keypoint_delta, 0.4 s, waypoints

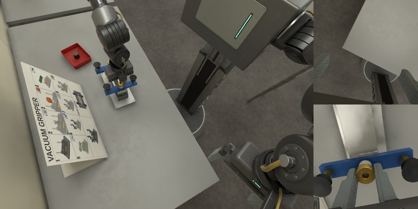R -84 694 440, 0 100 -1, 87 0 48, 26. L 226 406 23, 0 100 0, -68 0 73, 110. Base. Camera 840, 11 89 44, 99 -12 0

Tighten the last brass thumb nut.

R500500501473500486527500513 L500500500 B500500500
